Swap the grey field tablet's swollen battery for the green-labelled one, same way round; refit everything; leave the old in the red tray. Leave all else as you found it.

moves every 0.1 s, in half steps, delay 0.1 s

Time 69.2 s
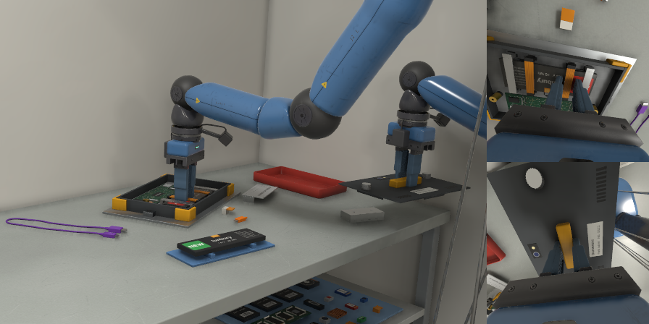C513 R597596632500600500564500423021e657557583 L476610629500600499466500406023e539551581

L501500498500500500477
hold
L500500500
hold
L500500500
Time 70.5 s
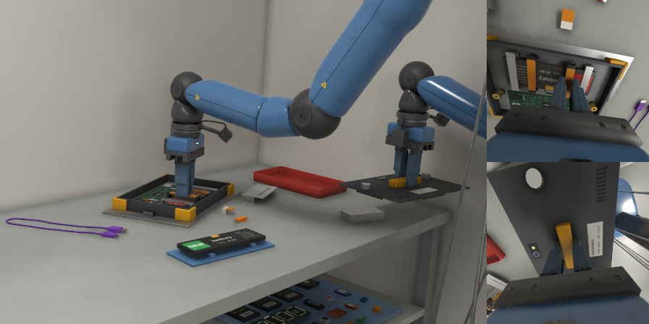C513 R597596632500600500564500423021e657557583 L476607629500600500466500406013e539551581

L515462483
L535476460
L555494438
L567504426
L567506424
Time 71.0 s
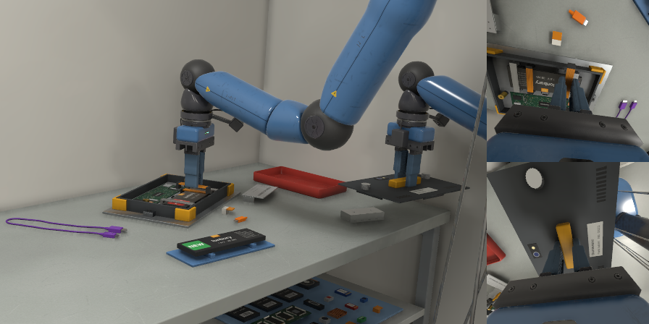C513 R597596632500600500564500423021e657557583 L485601619500600500466500406013e551558571

L564514428
L558526436
L535544461
L512554487
L501542498
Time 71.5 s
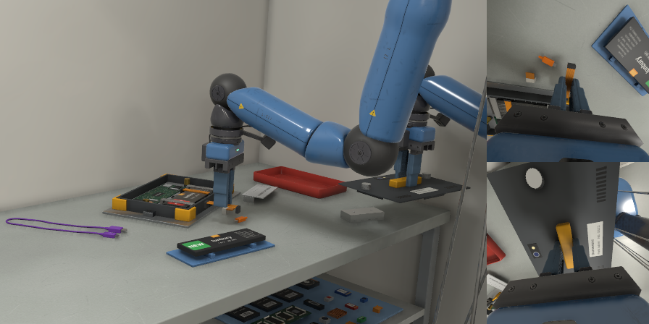C513 R598596632500600500564500423021e657557583 L498608603500600500466500406013e564563561

L498524501500500500510
L500510500
hold
hold
L500500500
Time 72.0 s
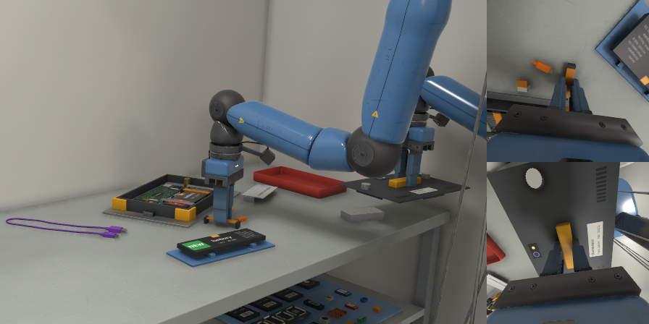C513 R597596632500600500564500423021e657557583 L498613603500600499466500406022e565563560

hold
hold
hold
hold
L500488500
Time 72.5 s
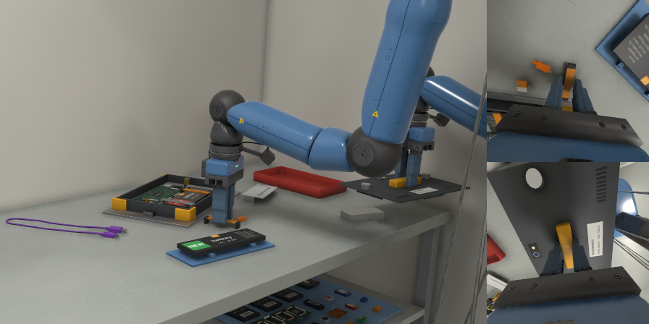C513 R597596632500600500564500423021e657557583 L498613603500600499466500406023e565563560

L500474500
L497458510
L492450525
L478466552
L468488576
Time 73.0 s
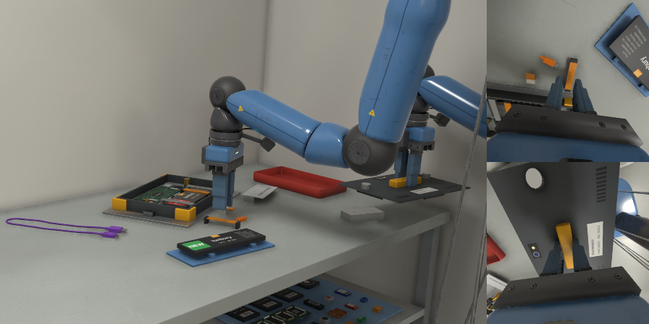C513 R597596632500600500564500423021e657557583 L497604607500600500466500406023e559562565

L465498588
L464498590
L464498590
L465496588
L466498584
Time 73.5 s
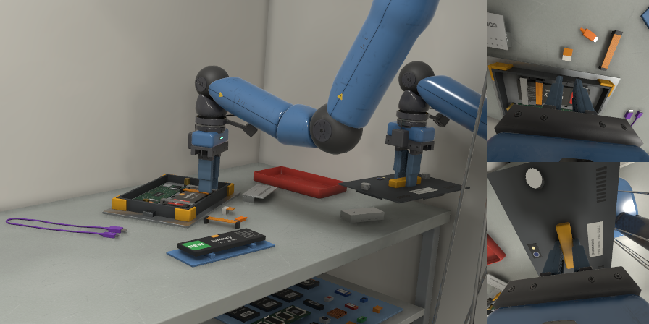C513 R597596632500600500564500423021e657557583 L487604631501600499466499406023e545553581

L470504575
L481518549
L491530518
L497528503
L501518498
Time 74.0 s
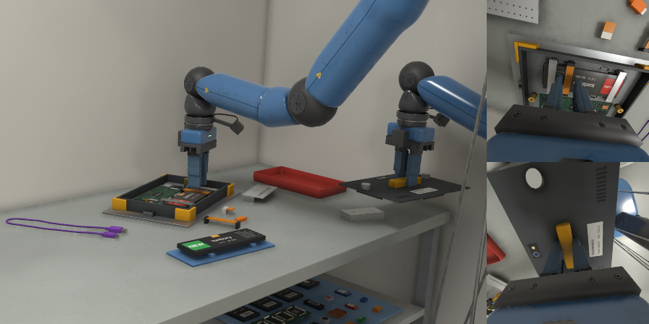C513 R597596632500600500564500423021e657557583 L482608645501600499466499406023e538547590

hold
L502502499
hold
L500500500500500500477
hold
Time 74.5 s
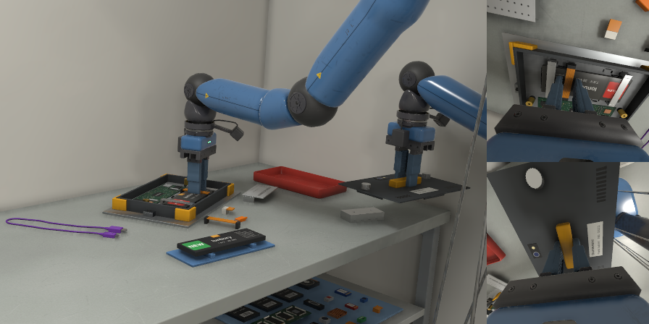C513 R597596632500600500564500423021e657557583 L482610645501600499466500406023e539547590

hold
hold
hold
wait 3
L500490500
L501480498
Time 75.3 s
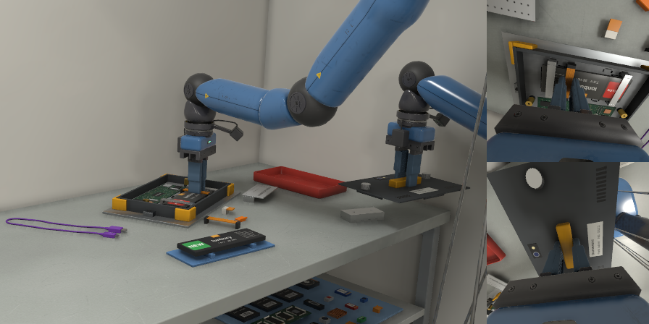C513 R597596632500600500564500423021e657557583 L482610645501600499466500406013e539547590

L502474499
L504472499
L516466494
L535466484
L565482471
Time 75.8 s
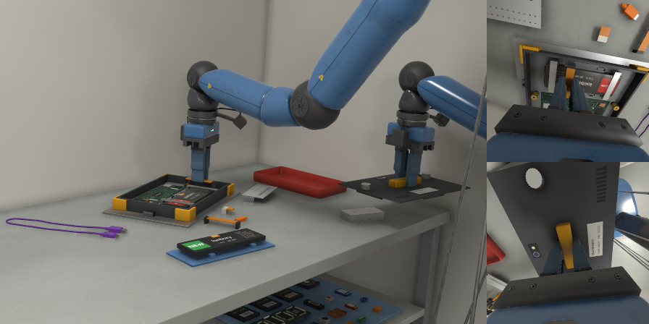C513 R597596632500600500564500423021e657557583 L485601643500600500466500406013e542550587

L591498461500500500500
L602510456
L595518459
L560540474
L526560488
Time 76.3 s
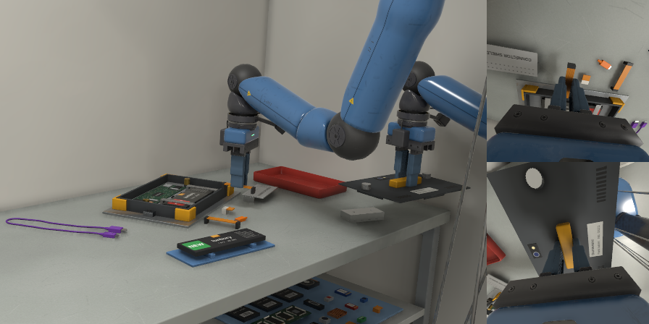C513 R598596632500600500564500423021e657557583 L508605634500600500466500406013e559560574

L507552498
L500530500500500500510
L500512500
hold
hold
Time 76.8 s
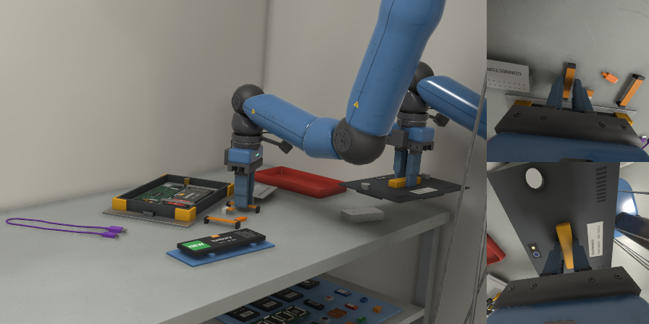C513 R597596632500600500564500423021e657557583 L509613633500600499466499406023e560561573

hold
hold
hold
hold
L500486500
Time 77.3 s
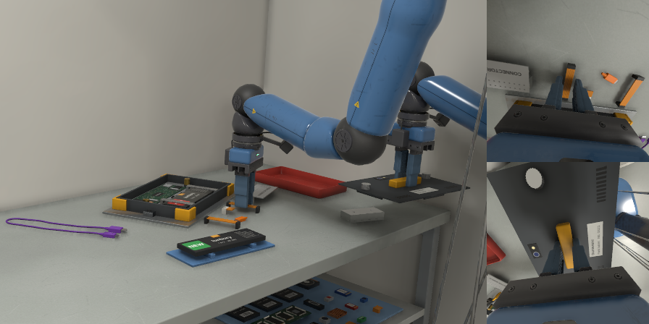C513 R597596632500600500564500423021e657557583 L509613633500600499466500406023e560561573

L498470501
L484458512
L466454526
L443468545
L423486559
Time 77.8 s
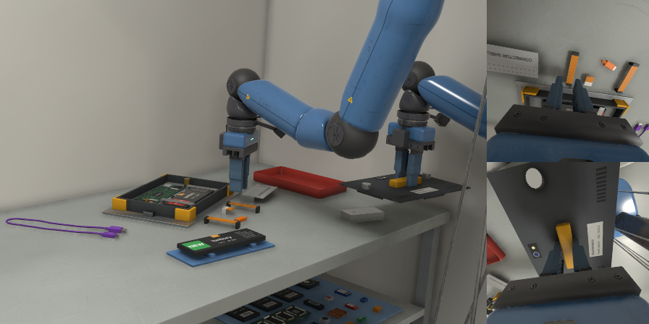C513 R598596632500600500564500423021e657557583 L502604639500600500466500406023e553557580

L415496565
L420500562
L446514542
L472530522
L490530508
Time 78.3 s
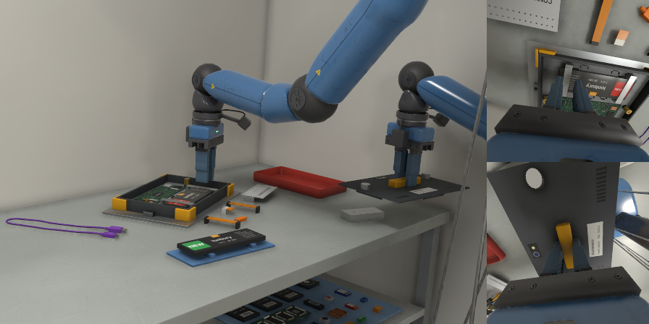C513 R597596632500600500564500423021e657557583 L485607652501600499466499406023e538544594

L499520502
L500510500
L500504500
hold
L500500500500500500477
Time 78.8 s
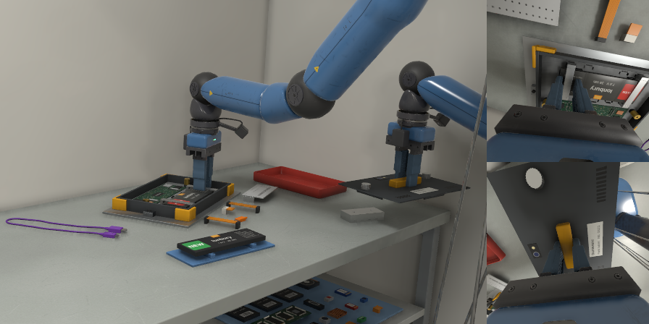C513 R597596632500600500564500423021e657557583 L484610653500600499466499406023e538544595

hold
hold
hold
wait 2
L501490498
L502480499
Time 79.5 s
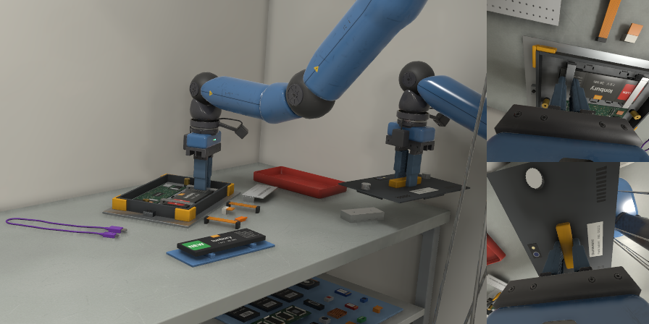C513 R597596632500600500564500423021e657557583 L484610653500600499466499406013e538544595

L500472500
L504470499
L518466492
L539468485
L568482476
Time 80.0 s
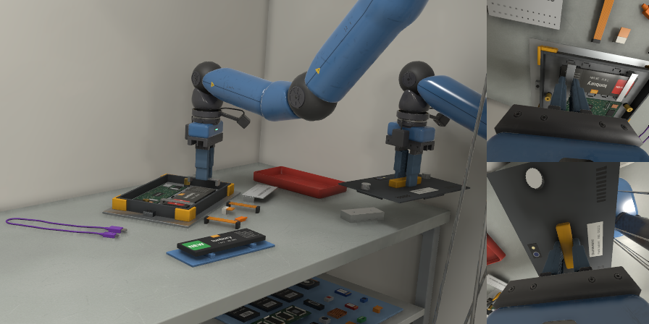C513 R597596632500600500564500423021e657557583 L486603652500600499466500406013e540545593

L591496468
L603510463
L596520465
L564542477
L527558491
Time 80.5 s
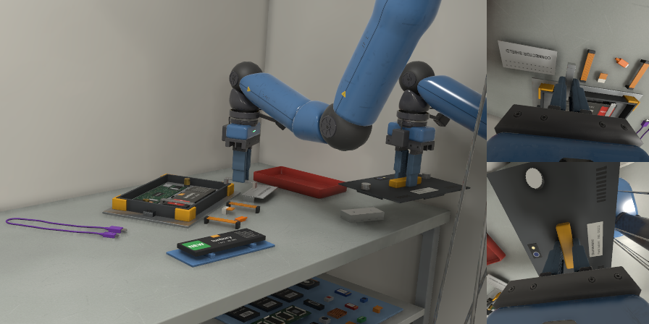C513 R598596632500600500564500423021e657557583 L511604643500600499466499406013e558558579

L505550497
L500530500500500500510
L500512500
hold
hold
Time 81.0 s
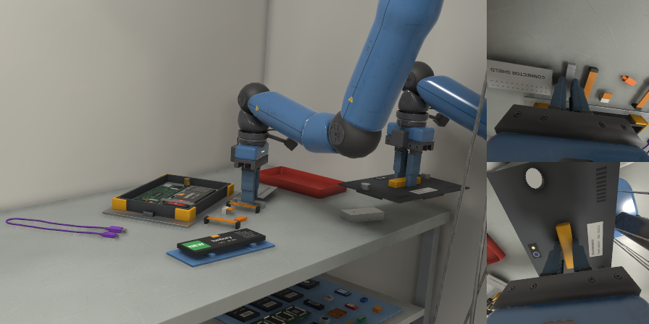C513 R597596632500600500564500423021e657557583 L512613643500600499466499406013e559559578

hold
hold
hold
hold
hold
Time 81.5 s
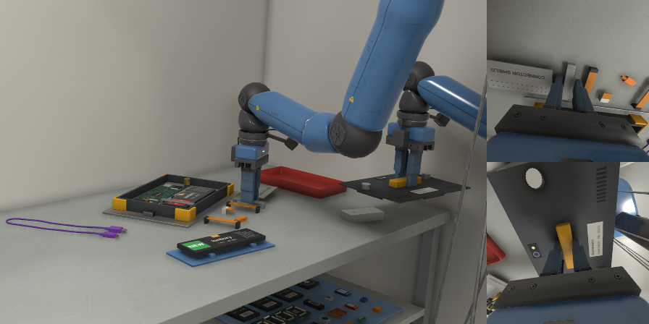C513 R597596632500600500564500423021e657557583 L512613643500600499466499406023e559559578

hold
L501488498
L499476498
L491460496
L478450488
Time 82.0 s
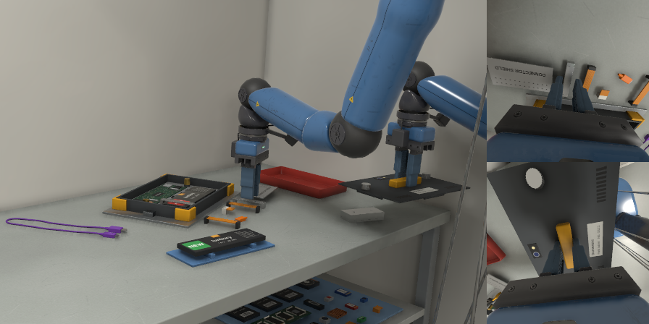C513 R597596632500600500564500423021e657557583 L511608642500600499466499406023e558559578

L451464473
L428486459
L417498452
L416500451
L416498451
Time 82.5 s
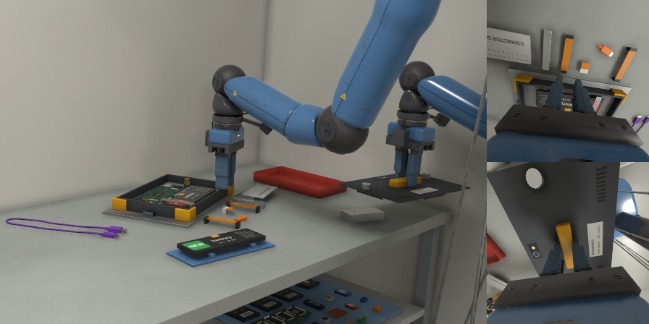C513 R597596632500600500564500423021e657557583 L495604633500600499466500406023e552557578

L417498452
L419500454
L428504459
L456518472
L482530489
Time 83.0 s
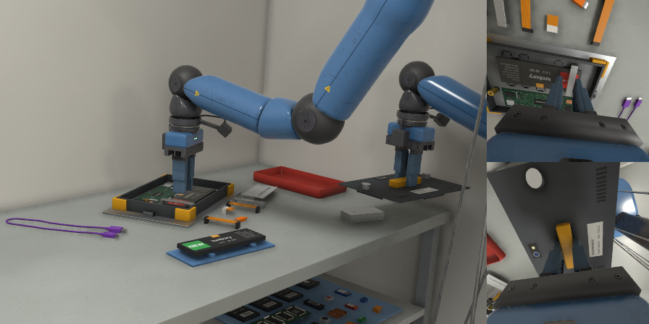C513 R597596632500600500564500423021e657557583 L473606621501600499466500406023e540552577

L497528497
L500518500
hold
hold
L501500498502500501477
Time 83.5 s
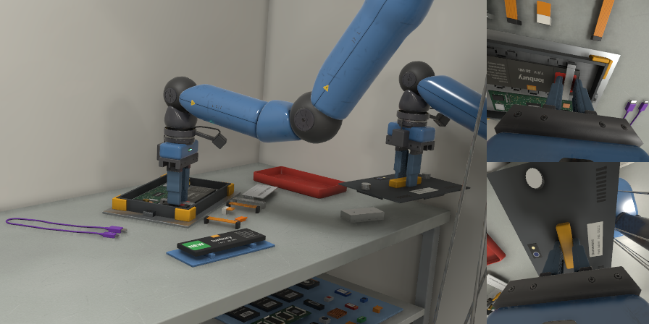C513 R597596632500600500564500423021e657557583 L473610621500600499466499406023e539552577

hold
L502500501
hold
hold
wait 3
L500490500
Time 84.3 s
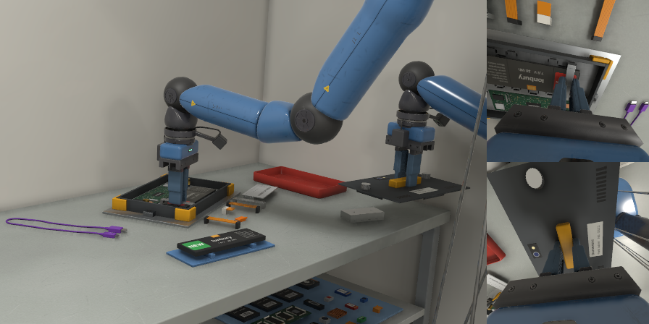C513 R597596632500600500564500423021e657557583 L473610621500600500466500406013e540553577

L501480498
L500468500
L501470496
L496466483
L487466462
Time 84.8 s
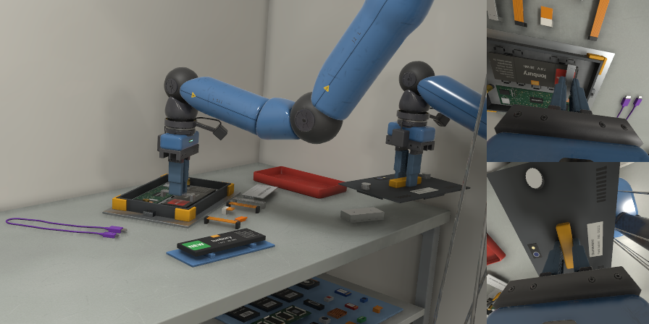C513 R598596632500600500564500423021e657557583 L473603619500600500466500406013e540553576

L476482432
L470500408
L468510399
L469518405
L481540439
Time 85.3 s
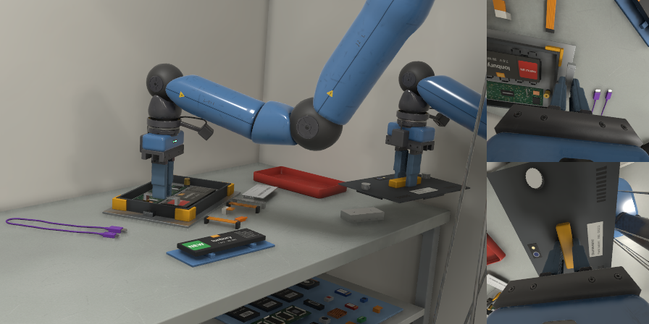C513 R597596632500600500564500423021e657557583 L465603596500600500466500406013e538554567

L492556475
L499548496
L500528500498500499510
L500512500
hold
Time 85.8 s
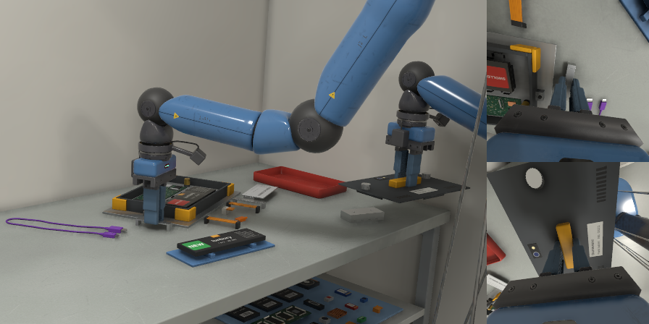C513 R597596632500600500564500423021e657557583 L464613593501600499466499406021e538555566

hold
hold
hold
hold
L500488500
L502472501501500502540
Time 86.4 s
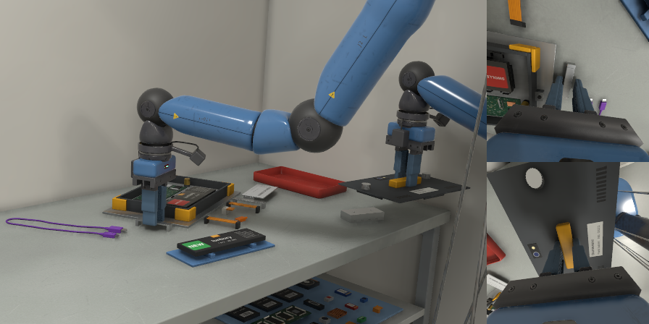C513 R597596632500600500564500423021e657557583 L464613593501600499466500406023e538555566

L503456505501494502540
L505452512500486500540
L509466523501478498540
L510488532501468498529
L511500536500464500500
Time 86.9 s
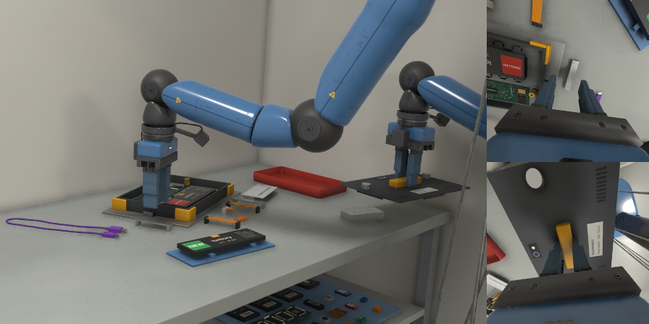C513 R597596632500600500564500423021e657557583 L465604596500600500475500403051e539555567

L511500536500464500500
L514500535500464500500
L512498532500466500500
L512498532500466500500
L512498534500464500500
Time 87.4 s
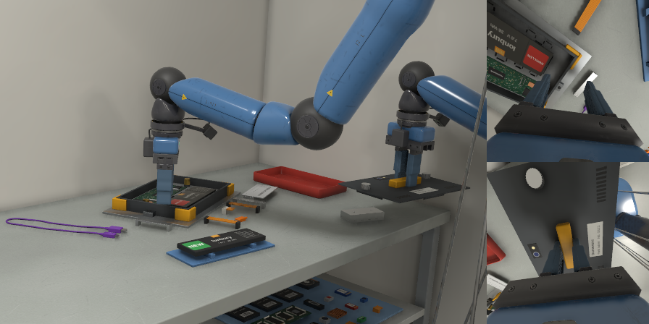C513 R597596632500600500564500423021e657557583 L468604606500600500512500401066e539554572

L512500534500464500500
L511500536500464500500
L512498534500464500500
L512496534502464501500
L512498534502464501500
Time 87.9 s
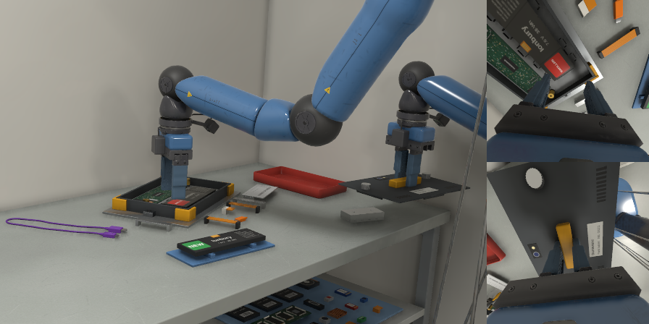C513 R597596632500600500564500423021e657557583 L471604615500600499542499409066e539553575

L512500534500466500500
L512500534500466500500
L512498534500464500500
L512498534500464500500
L514498535500464500500
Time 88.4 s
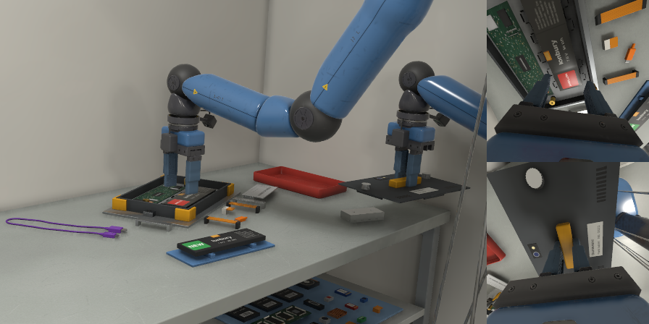C513 R597596632500600500564500423021e657557583 L475604626500600499572499431066e539551580

L512498534502464501500
L512498534502466501500
L512500532500466500500
L510504532500468500500
L507520520500478500500
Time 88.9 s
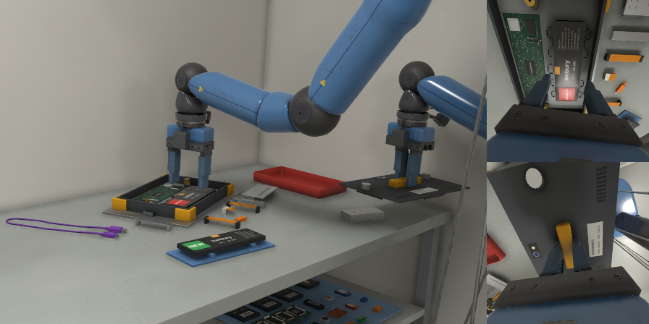C513 R597596632500600500564500423021e657557583 L478604634500600500590500456066e539550583

L504536509500490500500
L501534502
L500522500
L501510498
hold
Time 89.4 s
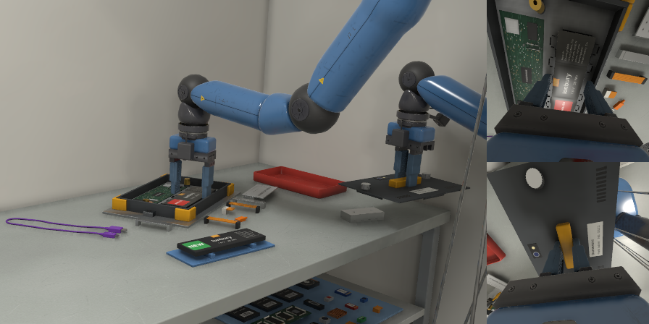C513 R597596632500600500564500423021e657557583 L479611637500600500594500465066e539549585

hold
L500498500500500500487
hold
L500500500
hold
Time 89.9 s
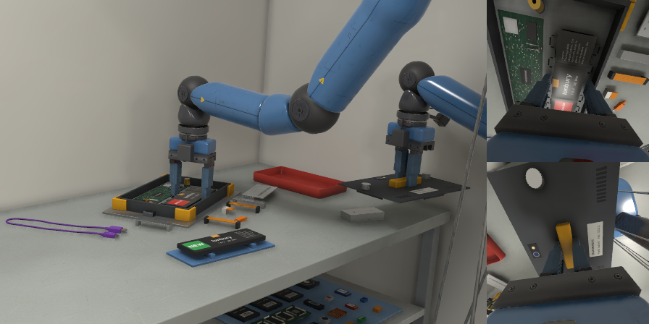C513 R597596632500600500564500423021e657557583 L479611637500600500594500465056e539549585

hold
hold
L501488498500500500497
L502474501500500500497
L505452503502504501500
L512438509500510500497
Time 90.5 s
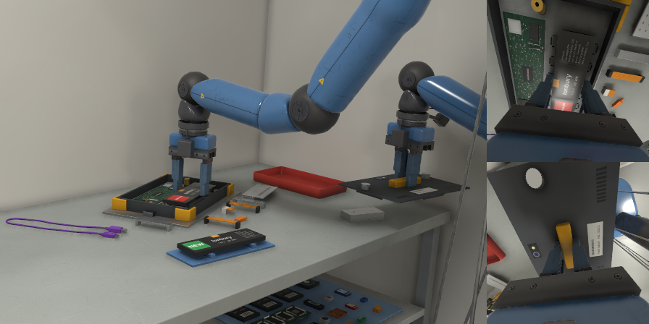C513 R597596632500600500564500423021e657557583 L479606637500600500593500464056e540550585

L526456521500520500497
L537484532500532500497
L544498538500536500497
L544500538500536500497
L544500536501536498497
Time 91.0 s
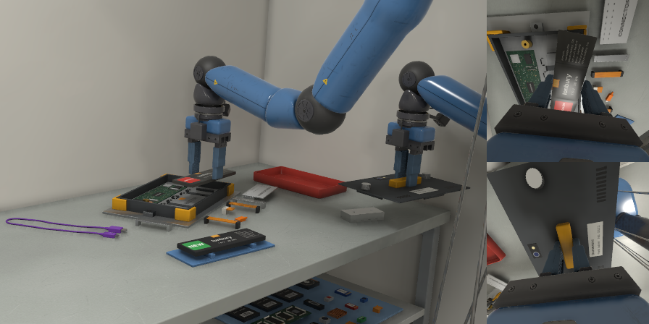C513 R597596632500600500564500423021e657557583 L487600645500600500582500443056e542550587

L544498536501538498497
L544496538500536500497
L544496538500536500497
L544498538500536500497
L544498536500536500497
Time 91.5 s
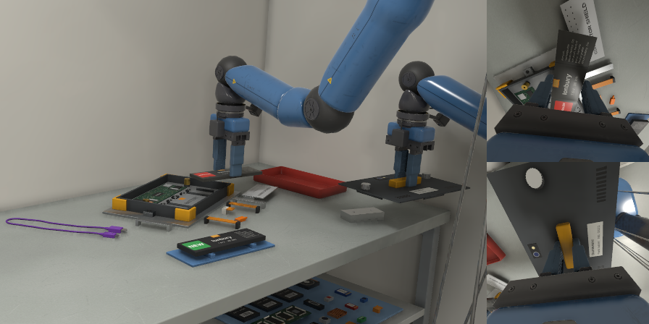C513 R597596632500600500564500423021e657557583 L501600656500600500554499416056e548550592

L544498536500536500497
L544498538500536500497
L542496538500536500497
L542496538502536499497
L544498536501536498497
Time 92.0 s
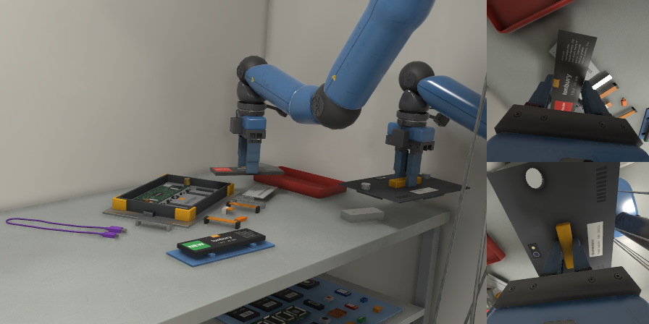C513 R597596632500600500564500423021e657557583 L513600667500600500522500403056e552548597

L544498536500538500497
L544496538500538500497
L544496538500536500497
L544498536502536501497
L544498536502536501497
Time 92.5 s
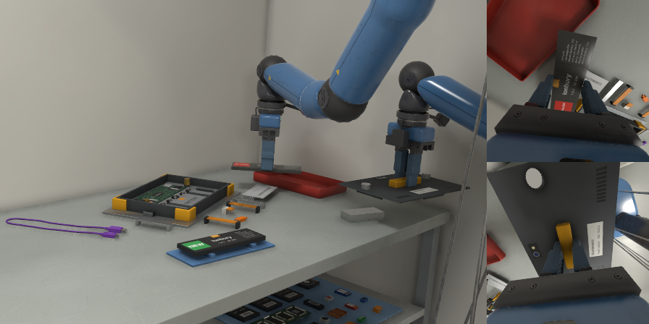C513 R597596632500600500564500423021e657557583 L525600677500600500487500401056e556546603

L544496536500536500497
L544496538500536500497
L542498538500536500497
L542498538501536498497
L544496538501536498497
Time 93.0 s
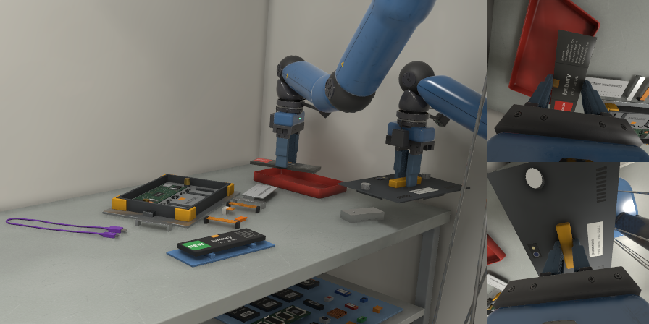C513 R597596632500600500564500423021e657557583 L536600686500600499457499410056e559542609

L544498536500536500497
L539502533502532501497
L532506527502526501497
L519512515500516500500
L507514506500506500500
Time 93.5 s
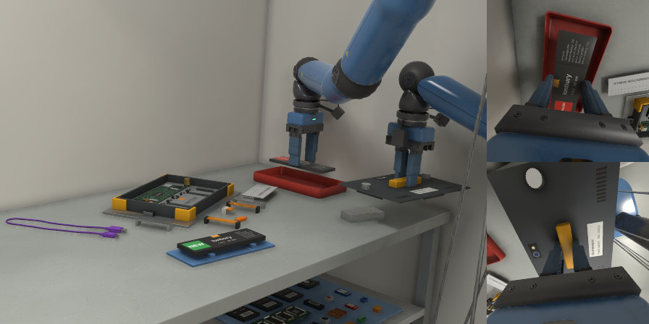C513 R597596632500600500564500423021e657557583 L546602695500600500432500427056e563535618

L502510499
L501502498
hold
hold
L495506497
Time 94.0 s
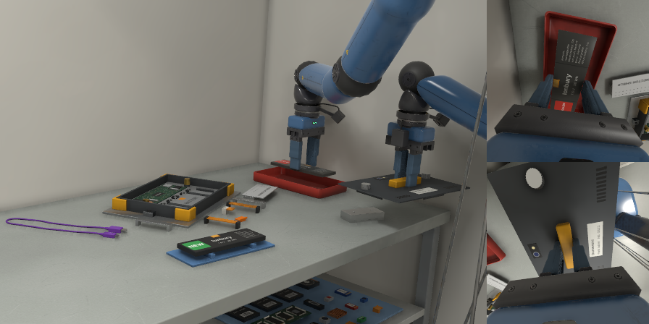C513 R597596632500600500564500423021e657557583 L546604695500600500432500427056e563535618

L489518493500498500500
L489534495
L495546497
L500536500
L502522501500500500510
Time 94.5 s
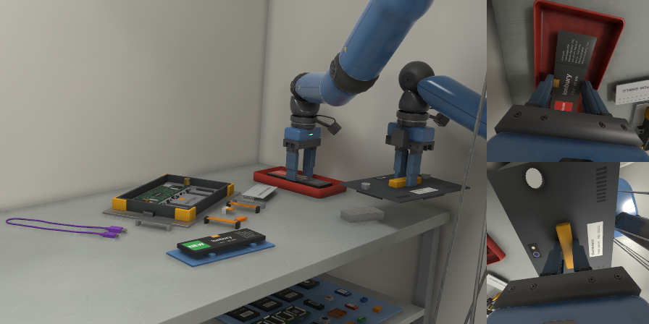C513 R597596632500600500564500423021e657557583 L544613695500600500432500426056e562533620

L502508501
L501502498
hold
hold
hold
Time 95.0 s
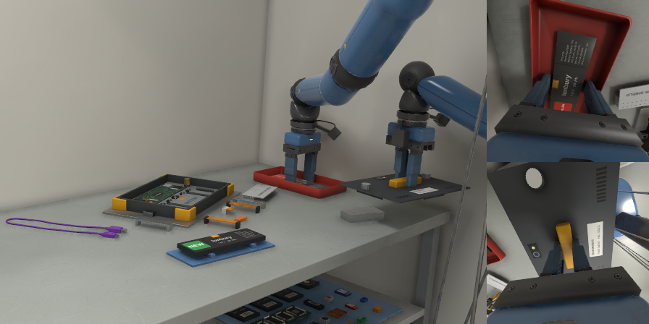C513 R597596632500600500564500423021e657557583 L544614695500600499432500426066e562532620

hold
hold
L500486500
L501472498500500500506
L498450491500498500500
L493438478500494500500
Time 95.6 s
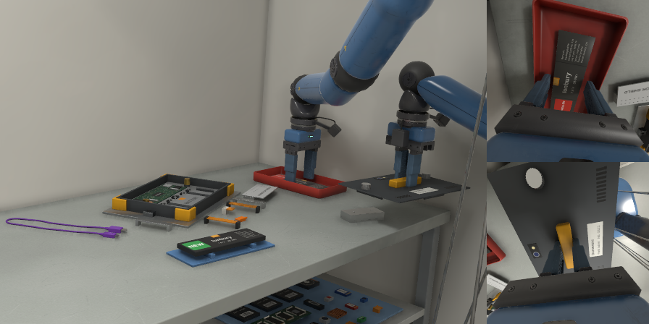C513 R597596632500600500564500423021e657557583 L544610694500600500433500426066e562535617

L483456446500482500500
L472482416500472500500
L466496400500468500500
L466498398498468499500
L466500398498468499500
